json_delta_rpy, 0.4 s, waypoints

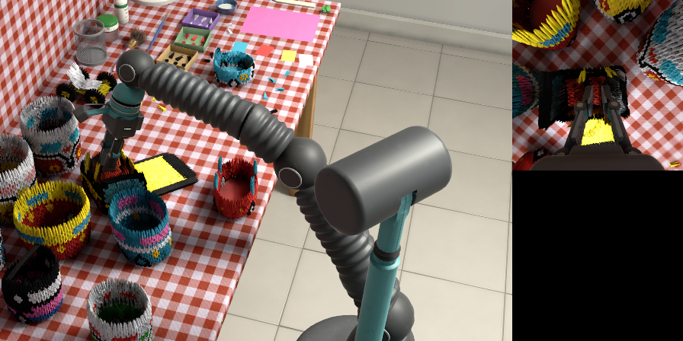R 554 423 85, -1 36 -93, 100 2 0, 14. Camera -736 835 1260, 63 -39 -67, -50 -87 3

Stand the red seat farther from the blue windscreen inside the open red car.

{"arm": {"position": {"x": 0.3, "y": 0.3, "z": -9.8}}}
